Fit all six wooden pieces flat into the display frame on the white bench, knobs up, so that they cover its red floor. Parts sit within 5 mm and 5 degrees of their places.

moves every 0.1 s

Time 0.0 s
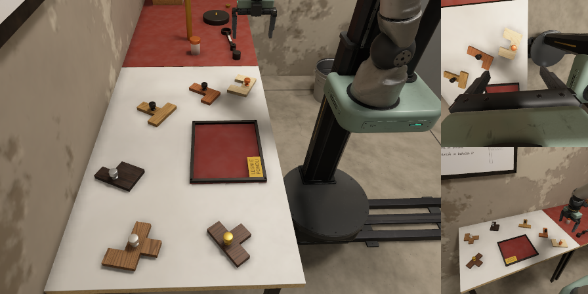C545 R526621505500600500600500505110e594519465

hold
R499500498
R498501496501499500500
R494504487502495500500
R489507476503492500484
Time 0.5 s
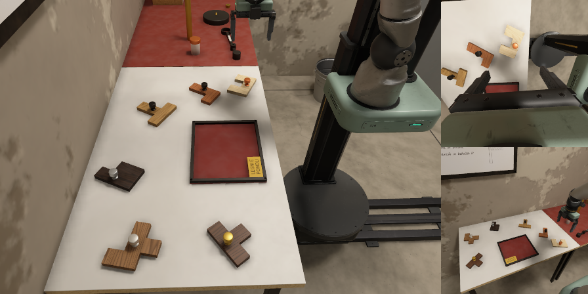C545 R524622501500600502600500510097e594519464

R485509465504489501500
R481511457505486501472
R479512452506484501500
R477513451506484502484
R477513451506484503500
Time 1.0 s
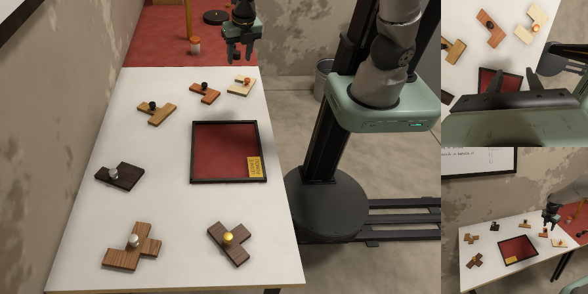C545 R513629476495599512593500537050e590520455

R477512451506483503500
R477512450506483503500
R477513450505484504500
R477513450505484504500
R477512450505484504500
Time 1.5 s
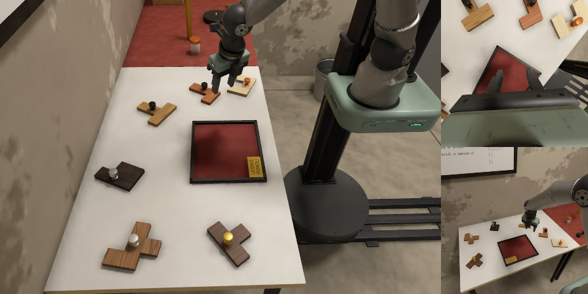C545 R501635450485597519578500562050e583526443

R476512449504484505500
R476512450504484505500
R477512450504484505500
R477512449503483506500
R476512449503483506500
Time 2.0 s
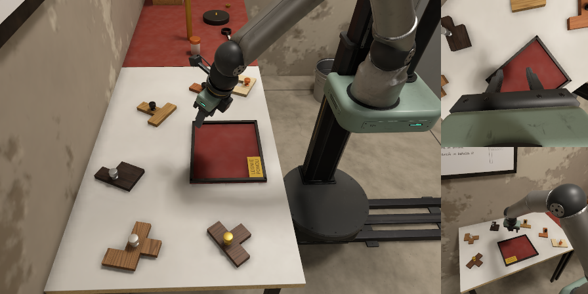C545 R487643419468593519552500585050e577535428

R476512449503484506500
R476512448503484506500
R476512448502483506500e492523474
R476513449501484507500e492524476
R477512448501484507500e490525480
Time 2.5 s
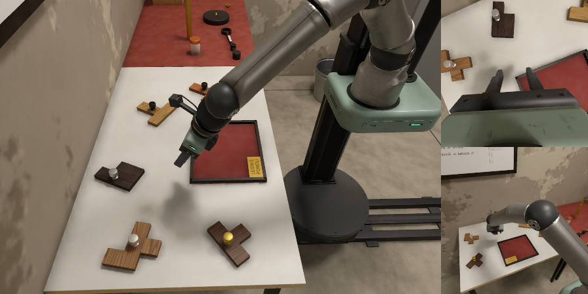C545 R475649393454588513526500597050e571548414

R477512448501484507500e489527482
R476512448500484507500e488529483
R476511448500483507500
R476511447500483507500
R478512449499484506500
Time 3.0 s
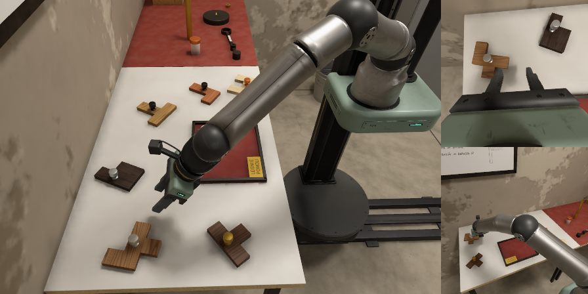C545 R462656363442582497495499600050e564565405

R479512452498485506500
R482510462499488506500
R487508474499492504500
R493505485499495502500
R496503495
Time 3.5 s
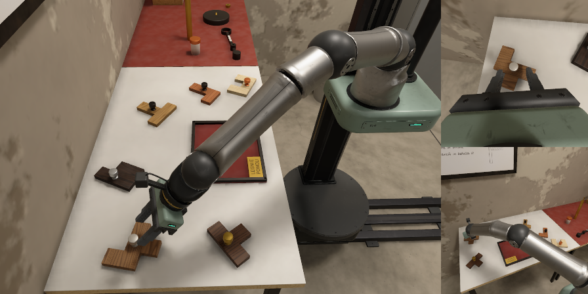C545 R454661344438577484475500597050e557580403

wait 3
R500500500
hold
hold
R499501500
R496505499
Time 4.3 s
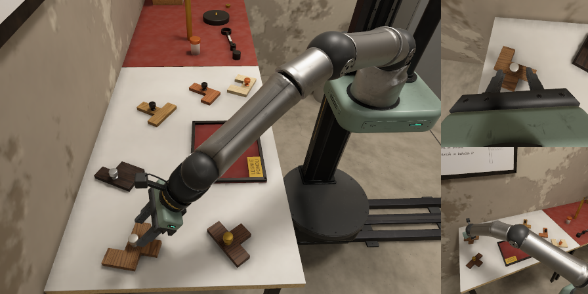C545 R454662344438577484475500597050e557581403

R493510498
R490514497
R488515497
R489513497
R493509498
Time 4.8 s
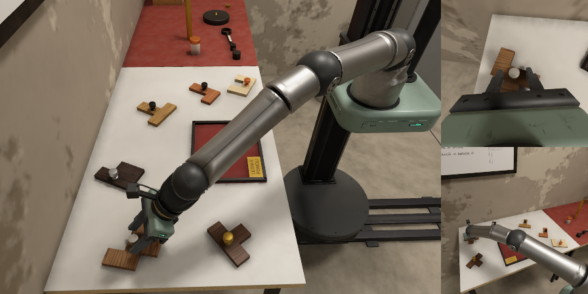C545 R449668343438577484475500597050e553593403

R497504499
R499501500
hold
R500500500500499500462
hold
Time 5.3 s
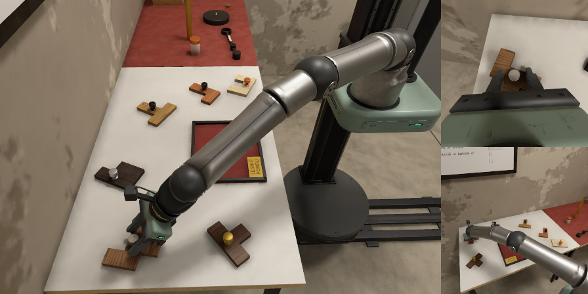C545 R447670342438577484474500597036e552595403

hold
hold
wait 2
R500493500
R500485500500501500500
R503475504500505500500
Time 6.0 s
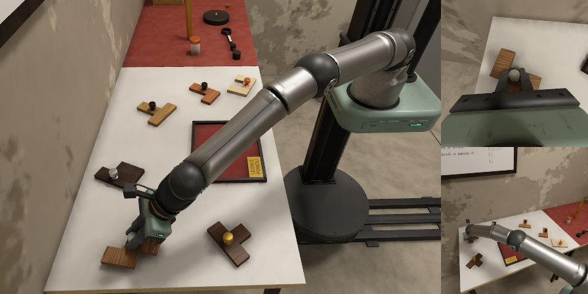C545 R447668342438577484474500597023e552593404

R507470509500510500500
R513467518500519500500
R520471527500529500500
R527479534500536501500
R530488538501541500500
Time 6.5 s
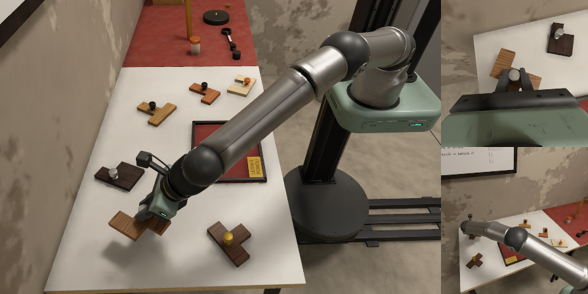C545 R456651354437577511517501598023e564578397

R532495539501543500500
R534499539501543500500
R535500539501543500500e505511492
R535501538500543500500
R537501536500543499500
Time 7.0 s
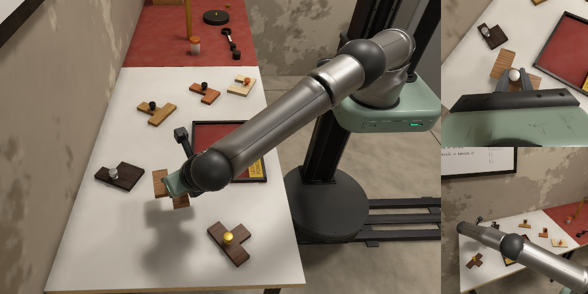C545 R473650373460577550579501561023e568580392

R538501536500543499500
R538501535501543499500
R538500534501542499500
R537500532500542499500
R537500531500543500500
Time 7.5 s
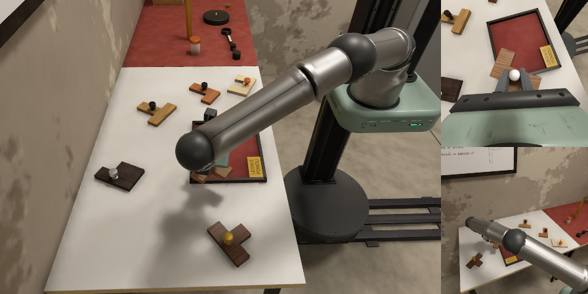C545 R496650394514577562597500477023e564578397

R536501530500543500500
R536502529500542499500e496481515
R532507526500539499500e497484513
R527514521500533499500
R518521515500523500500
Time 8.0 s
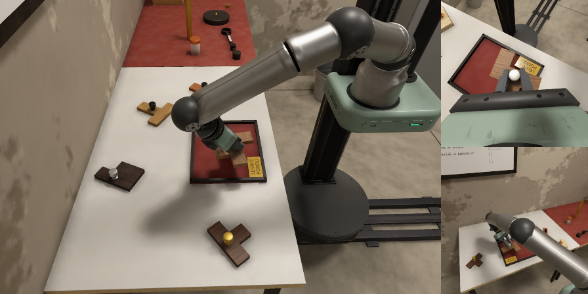C545 R514653409553577536556500417023e562568404

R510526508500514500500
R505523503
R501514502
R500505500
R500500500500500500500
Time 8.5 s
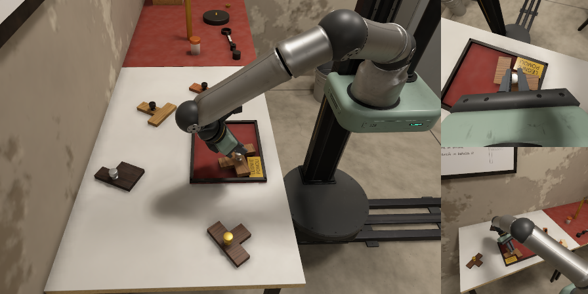C545 R517661411558577529545500411012e560571405

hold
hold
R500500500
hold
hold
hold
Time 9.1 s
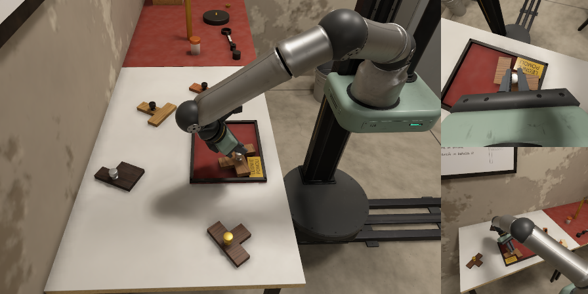C545 R517661411557577529545500411012e560570405

R500499500499500501500
R499498500497500504500
R498497500493501510510
R497497500488502518500
R496496501484502523518
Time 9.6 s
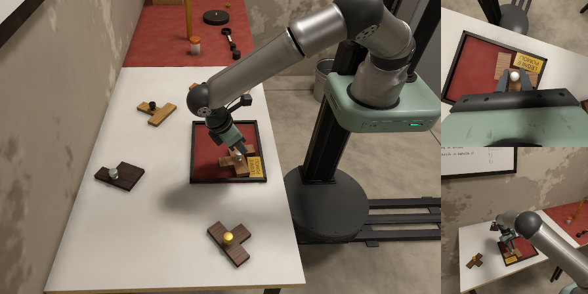C545 R516660411541590516544496410036e565560407

R494495500481502526500
R493494500482502526510
R495494500487502520500
R497496500492501512500
R498498500496500506500
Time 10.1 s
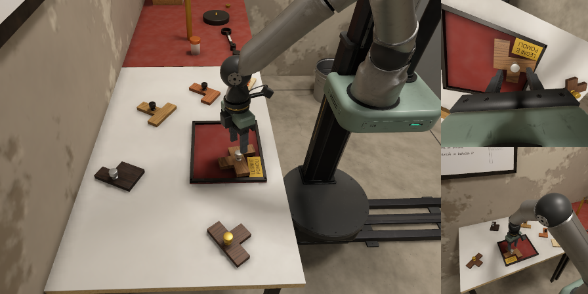C545 R513658411508599492544489411050e577540418

hold
hold
hold
hold
R501506499500500502500
R501513498501500503500
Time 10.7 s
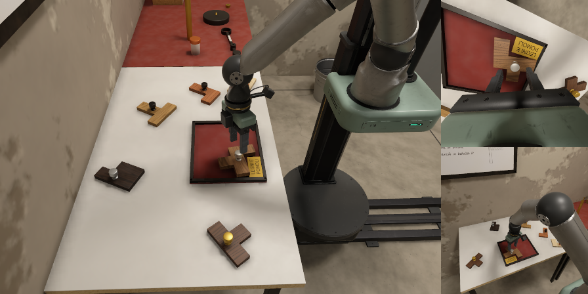C545 R513659411505599491544490411050e577539419

R501518497501500502500
R501520498501500502500
R500517499
R500512499
R500506500
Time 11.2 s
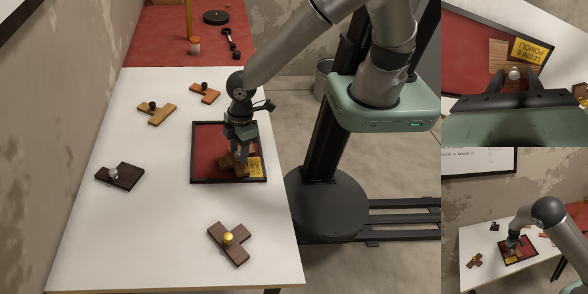C545 R514667410502600492544492411050e574543416

hold
hold
R500500500500500500462
hold
hold
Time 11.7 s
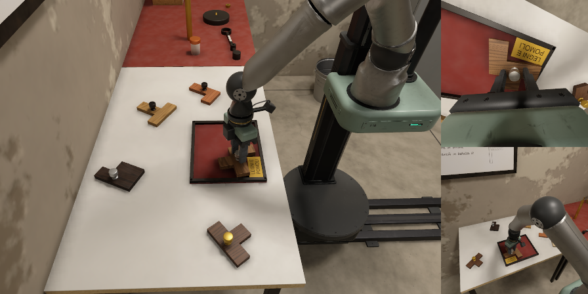C545 R514668410502600492544492411023e574543416

hold
hold
hold
R500495499500501500500
R501490500501503500500
R502490500504507501500
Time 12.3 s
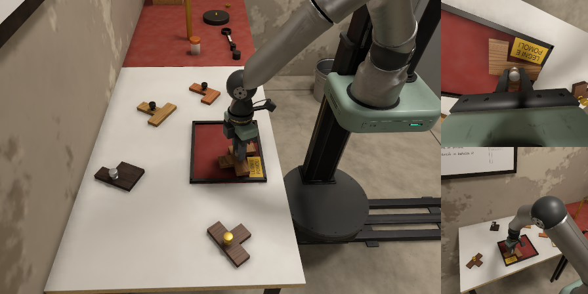C545 R514667410502600492543492410023e576542416

R502493500506510501500e515502484
R502496500505509501500e512504484
R502498500504507500500e508503490
R501499500502504500500
hold
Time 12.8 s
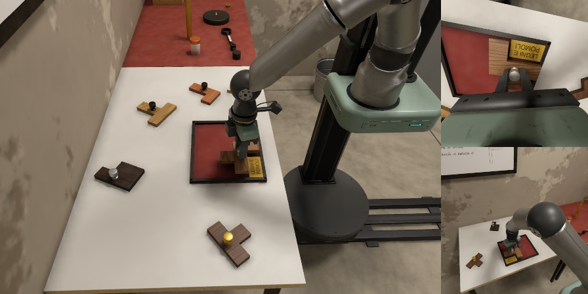C545 R515664410500600500529500404023e581543410

R500499501
hold
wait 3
R500501500
R500502500
R500504500
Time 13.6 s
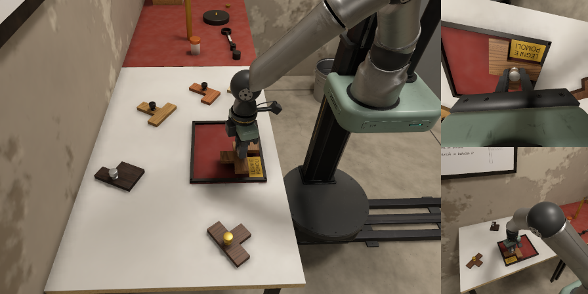C545 R515664410500600500529500404023e581543410

R500505500
R500505500
R501505500
R501505500
R502504499
